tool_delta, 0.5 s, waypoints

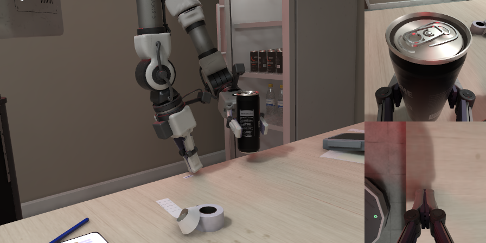R 8 288 865, 32 94 10, 60 -12 -79, 0. L 143 227 916, 21 38 -90, -97 0 -23, 50. Camera 311, -1 21 98, 100 6 0

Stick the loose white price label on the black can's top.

R503501505513500504500 L500500500500501501492
